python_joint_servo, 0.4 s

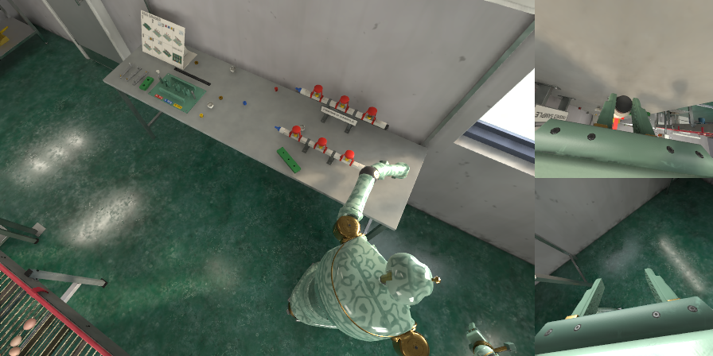R joints 99 98 -80 143 -126 80 16, 390 -351 1105, 60 10 -79, 17 -99 0, 72. L joints 95 43 -127 55 -138 116 -77, 467 556 914, -44 58 -68, -80 -60 1, 26. Torso joints 343. Base. Camera -355 73 2437, 14 40 -91, 92 -38 -2
right.servo_j([1.735, 1.717, -1.399, 2.503, -2.195, 1.392, 0.283])
right.gripper.move(0.072)
left.servo_j([1.655, 0.750, -2.216, 0.968, -2.400, 2.017, -1.344])
left.gripper.move(0.026)
torso.move(0.343)
base.move(0.000, 0.000, 0.000)

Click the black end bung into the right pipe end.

right.servo_j([1.738, 1.714, -1.394, 2.512, -2.200, 1.403, 0.290])
left.servo_j([1.670, 0.836, -2.213, 1.104, -2.477, 1.964, -1.173])
left.gripper.move(0.018)
base.move(0.000, 0.000, -0.002)
